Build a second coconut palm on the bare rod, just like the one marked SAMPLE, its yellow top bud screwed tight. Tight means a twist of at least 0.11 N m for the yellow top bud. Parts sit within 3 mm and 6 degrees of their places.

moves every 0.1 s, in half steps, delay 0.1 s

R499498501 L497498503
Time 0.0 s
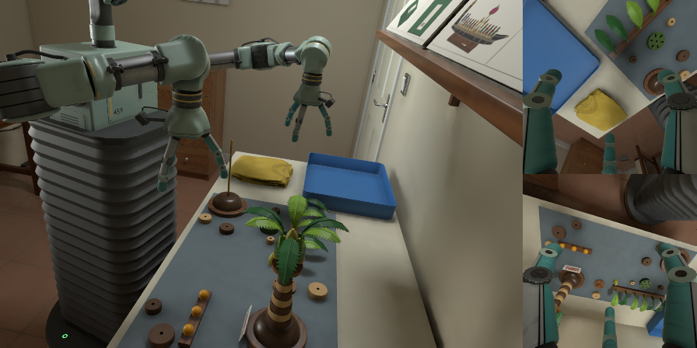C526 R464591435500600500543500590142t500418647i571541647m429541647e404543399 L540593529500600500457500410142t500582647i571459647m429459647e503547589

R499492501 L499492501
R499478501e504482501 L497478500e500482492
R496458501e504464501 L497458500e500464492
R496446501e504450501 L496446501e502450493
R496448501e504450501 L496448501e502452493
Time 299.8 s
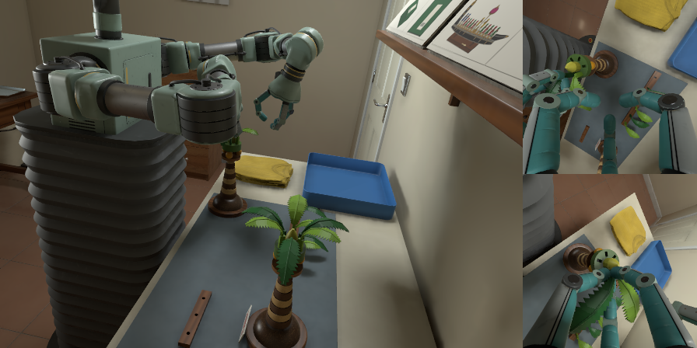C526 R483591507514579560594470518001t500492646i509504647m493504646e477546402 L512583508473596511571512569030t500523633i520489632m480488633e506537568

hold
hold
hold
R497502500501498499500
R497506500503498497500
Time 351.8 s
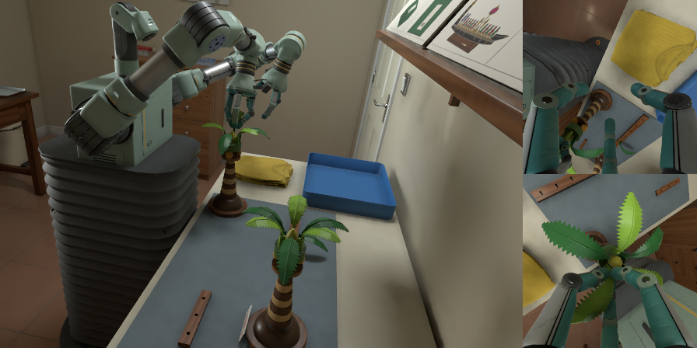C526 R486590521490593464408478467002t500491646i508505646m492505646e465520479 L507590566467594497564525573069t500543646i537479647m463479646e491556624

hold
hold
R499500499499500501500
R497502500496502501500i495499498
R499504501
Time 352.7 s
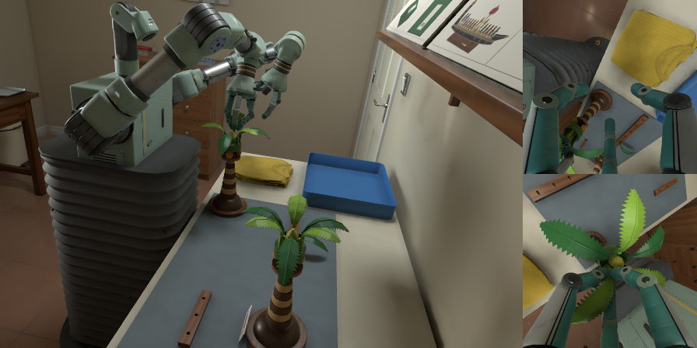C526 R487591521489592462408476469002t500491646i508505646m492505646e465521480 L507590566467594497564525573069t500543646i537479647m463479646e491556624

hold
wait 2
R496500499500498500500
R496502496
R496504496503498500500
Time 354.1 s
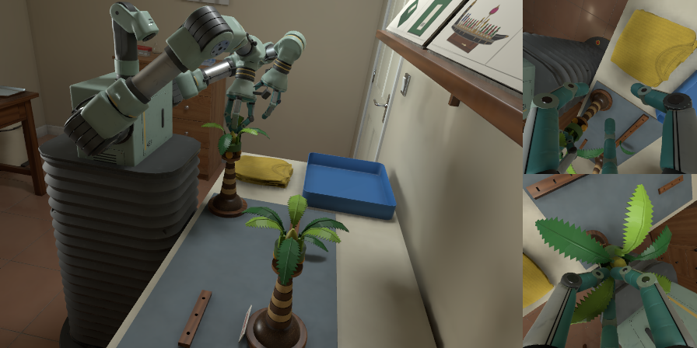C526 R486594521489593464408477467002t500491646i508505646m492504646e467522478 L507590566467594497564525573069t500543646i537479647m463479646e491556624

Rm498502501
Rm498502501
hold
hold
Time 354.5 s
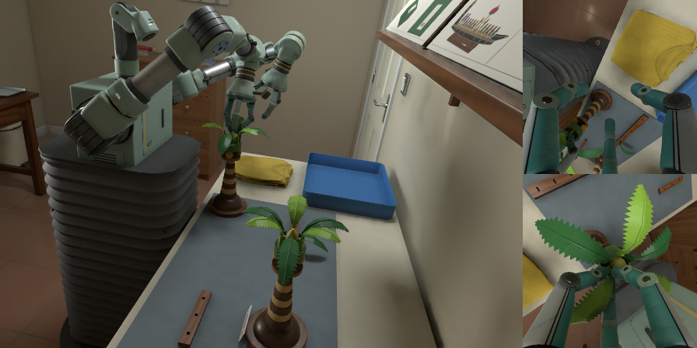C526 R486594521489593464408477467007t500488647i510505647m490505647e467522478 L507590566467594497564525573069t500543646i537479647m463479646e491556624

R499498501499500499500t500495500i504503500m496503500
R499498504497502497500t500496500m497502500
R497500508496502496500t500494500i506504500m495503500
R496498510494502497500t500497500i503502500
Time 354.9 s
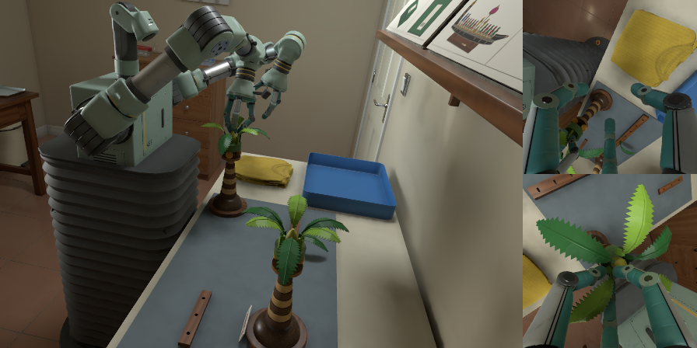C526 R486594521490592463408477467013t500485647i513507647m487507647e467522479 L507590566467594497564525573069t500543646i537479647m463479646e491556624

R496498510493502496500t500491500i508504500m492504500
R497496511493502496500t500496500i503502500m496502500
R498492513494500497500t500490500i509505500m491505500
R498488513496500499500t500490500i509505500m491505500
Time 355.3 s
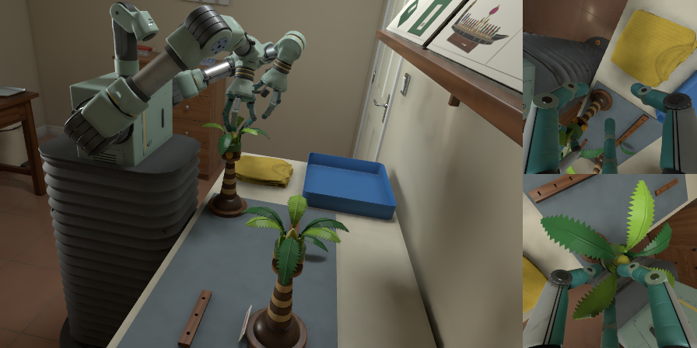C526 R486594523492591460407478470028t500478647i519511647m481511647e466522483 L507590566467594497564525573069t500543646i537479647m463479646e491556624

hold
R497494503t500496500
hold
hold
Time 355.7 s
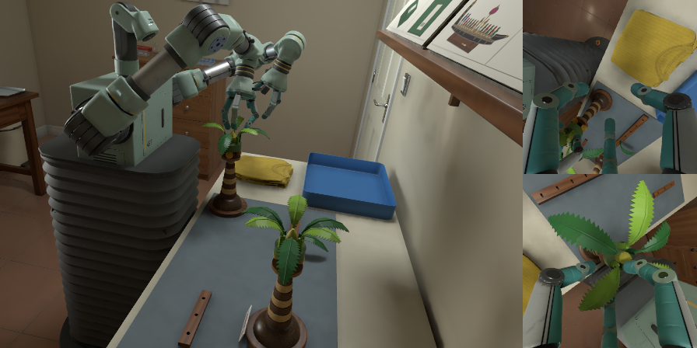C526 R487593525492590458407478470047t500468647i527516647m473516647e464522486 L507590566467594497564525573069t500543646i537479647m463479646e491556624

Re510508499
Re521518493
Re531528486
Re536536485
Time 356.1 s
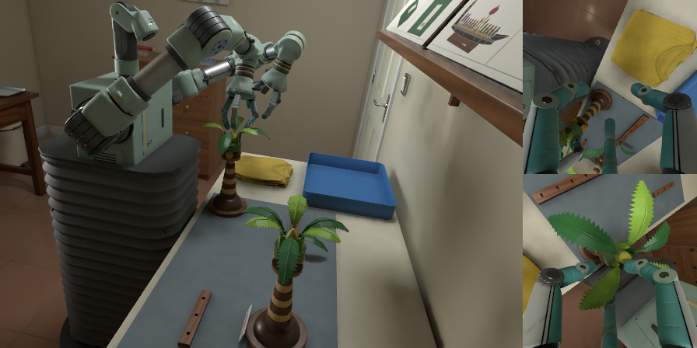C526 R487592525492590458407478470048t500468647i528516647m472516647e466523486 L507590566467594497564525573069t500543646i537479647m463479646e491556624

Rt500499500i501501500m499501500e536538485
R499488504t500490500i508505500m492505500
R500476511m492505500e503508514
R500456517t500493500e484490527
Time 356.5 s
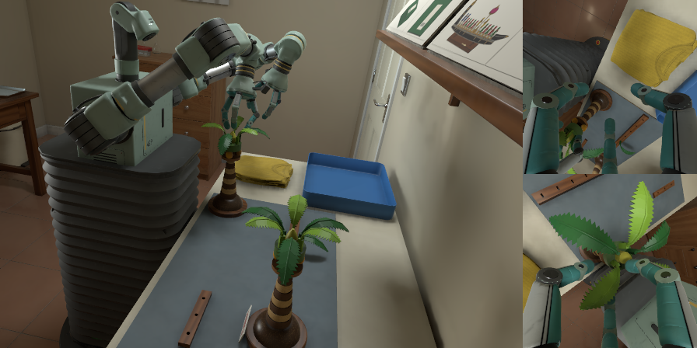C526 R487592525492590458407478470057t500463647i531518647m469518647e471528483 L507590566467594497564525573069t500543646i537479647m463479646e491556624

R498440516e480484525
R498446510e488490517
R497466503e504506507
Re516518502
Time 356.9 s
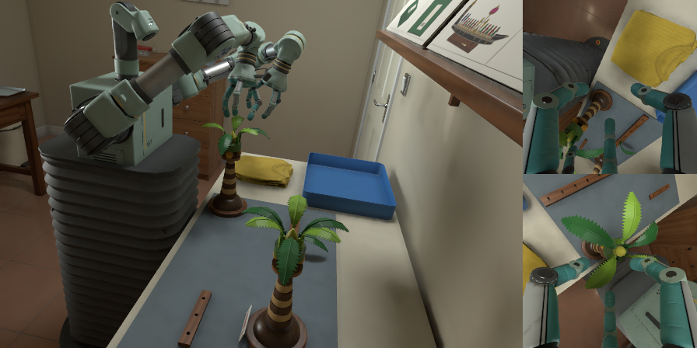C526 R487583528492590458407478470066t500459647i536521647m464521647e468525486 L506590566467594497564525573069t500543646i537479647m463479646e491556624

R497484497t500498500i502501500m498501500
R499462499e489490511
R502444493e477476511
R510440482e472470505
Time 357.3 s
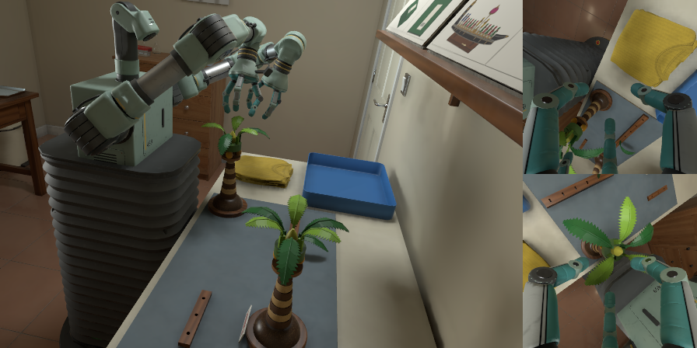C526 R488579528492590458407478470069t500457647i537521647m463521647e469526486 L507590566467594497564525573069t500543646i537479647m463479646e491556624

R524456465501508496500t500509500i492495500m508495500e480476488
R537476450504522493500t500512500i490494500m511494500
R553502431510544487500t500512500i489494500m511494500
R569524413514568483500t500512500i489494500m511494500
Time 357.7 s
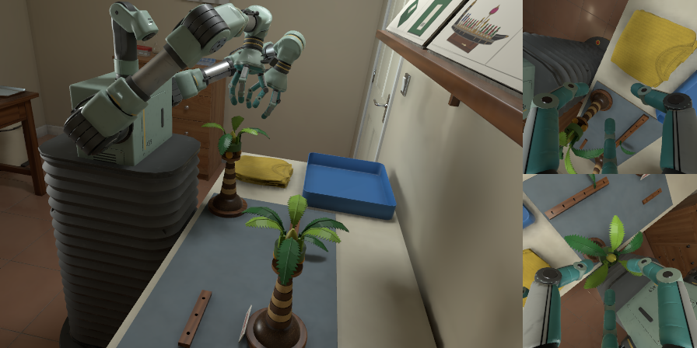C526 R492572522491591460405481477052t500466647i530517647m470517647e465522484 L506590566467594497564525573069t500543646i537479647m463479646e491556624

R579540398516586482500t500512500i489494500m511493500
R582546389516594485500t500512500i489494500m511493500
R578552388514594486500t500503499i497498499m504498499
R574560389513590490500t500505498i493496497m507496497
